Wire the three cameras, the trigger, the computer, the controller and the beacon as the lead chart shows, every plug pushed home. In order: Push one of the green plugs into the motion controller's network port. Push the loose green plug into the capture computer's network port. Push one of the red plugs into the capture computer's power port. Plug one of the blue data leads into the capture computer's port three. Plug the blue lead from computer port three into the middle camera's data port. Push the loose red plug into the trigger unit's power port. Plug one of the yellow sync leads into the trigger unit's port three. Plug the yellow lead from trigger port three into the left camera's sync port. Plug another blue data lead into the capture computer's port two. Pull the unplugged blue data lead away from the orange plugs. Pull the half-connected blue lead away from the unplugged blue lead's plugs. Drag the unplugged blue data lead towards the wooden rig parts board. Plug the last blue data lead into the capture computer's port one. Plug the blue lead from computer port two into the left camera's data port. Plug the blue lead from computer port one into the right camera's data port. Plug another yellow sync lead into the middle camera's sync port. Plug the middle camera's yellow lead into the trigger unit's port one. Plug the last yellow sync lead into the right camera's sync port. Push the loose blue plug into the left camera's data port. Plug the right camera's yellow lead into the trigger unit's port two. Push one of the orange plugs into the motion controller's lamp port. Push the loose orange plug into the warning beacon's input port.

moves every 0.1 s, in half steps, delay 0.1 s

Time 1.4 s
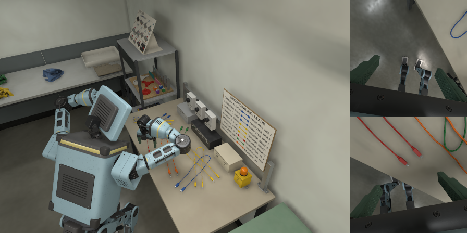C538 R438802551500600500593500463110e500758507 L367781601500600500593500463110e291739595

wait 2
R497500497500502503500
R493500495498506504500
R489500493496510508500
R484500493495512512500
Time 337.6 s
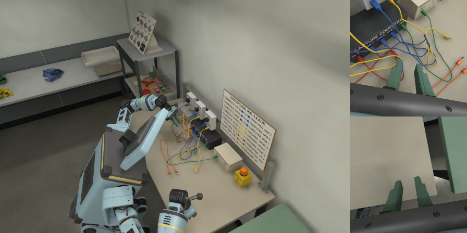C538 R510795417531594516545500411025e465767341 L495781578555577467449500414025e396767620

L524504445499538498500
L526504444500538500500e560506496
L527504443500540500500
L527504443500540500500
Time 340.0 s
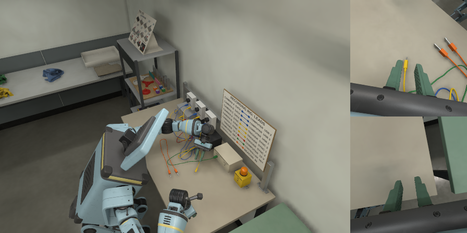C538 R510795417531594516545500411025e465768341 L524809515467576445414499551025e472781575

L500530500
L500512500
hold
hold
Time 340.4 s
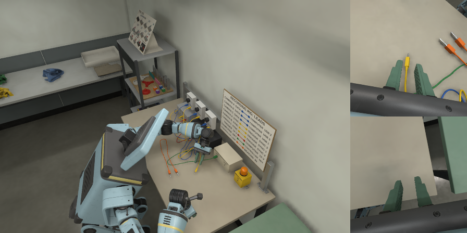C538 R510795417531594516545500411025e465768341 L524813515467577445414500551025e471783575

hold
L499508498505498496500
L499518496512496492500
L496528495519494489500
L495534494524492488500
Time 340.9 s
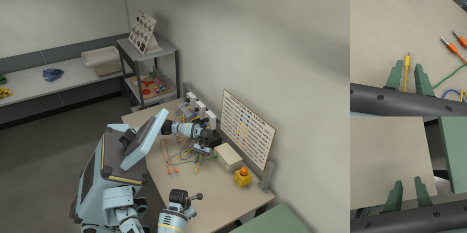C538 R510795417531594516545500411025e465768341 L524815515470580447413500549025e471783576

L495532494519492489500
L496528493516494491500
L498524494
L496522493504500499500
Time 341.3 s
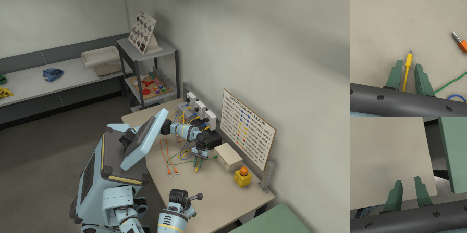C538 R510795417531594516545500411025e465768341 L522822513480589459410500544025e470784578

L495520494502500499500
L498516494
L500510497
hold
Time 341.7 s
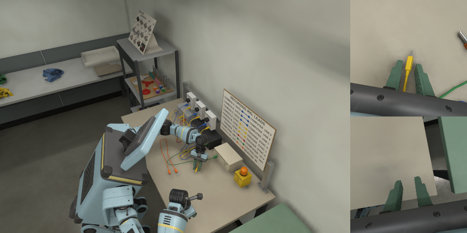C538 R510795417531594516545500411025e465768341 L522826512481590460410500544025e469785578

L499504498500500500475
hold
hold
hold
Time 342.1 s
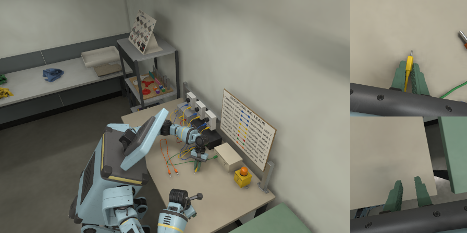C538 R510795417531594516545500411025e465768341 L522826512481590460410500544012e469785578

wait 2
L500486497493502504500
L500462497487504506500
L499434498481506511500e506478498
L496416498475506514500e506474498
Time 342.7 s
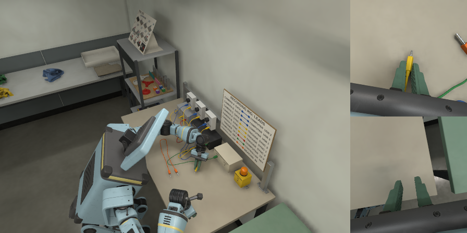C538 R510795417531594516545500411025e465768341 L522821512477586455411500546012e470783578

L494416502478494511500e496480511
L491428508484482509500e483486530
L489444512490472503500
L488456513496466501500
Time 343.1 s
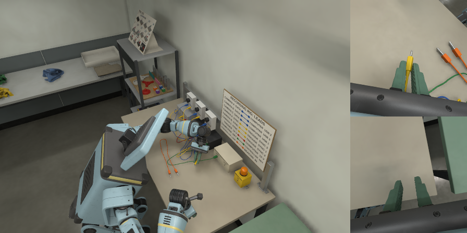C538 R510795417531594516545500411025e465768341 L520804513475577441408500539012e467780583

L486464514500462500500
L487466516500462500500
L489466518500462500500
L489464518500462500500
